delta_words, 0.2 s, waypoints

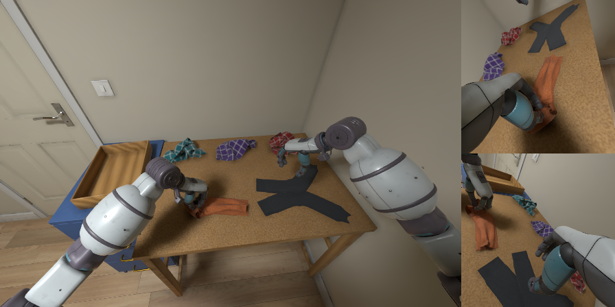R 246 511 494, 1 100 0, -65 0 76, 55, tips 21 20 153, 30 96 155, 6 96 154. L -150 649 406, -16 98 -13, -73 -20 -66, 0, tips 23 -50 151, 30 -71 154, 6 -70 153. Base. Head -6 41. Camera 1505, 0 66 75, 100 0 0

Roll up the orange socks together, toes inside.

R right 0 tipaway 0 open 1t500500500i500500500m500499500 L right 7 away 7 tipnear 4 cw 3 tipleft 5 close 1t501482492i499515494m500506497 B500500500
